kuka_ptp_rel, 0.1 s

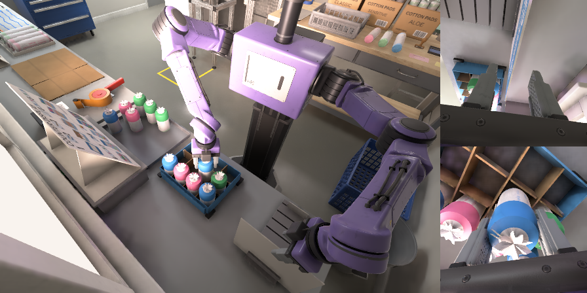R joints 120 10 50 97 -40 -67 43, 470 -23 142, -1 0 -100, -66 75 0, 60. L joints 105 47 77 60 -26 -110 -45, 610 329 271, -2 -33 -95, 100 -6 0, 45. Torso joints 775. Base. Camera 829 268 808, -53 -35 -77, -59 81 5

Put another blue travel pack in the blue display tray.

R: PTP_REL {A1 -1.32, A2 -0.44, A3 -0.50, A4 -0.59, A5 -1.23, A6 1.03, A7 -0.03}
R: GRIP(55.4)
L: PTP_REL {A1 0.01, A2 -0.07, A3 0.00, A4 -0.10, A5 0.04, A6 -0.05, A7 0.01}
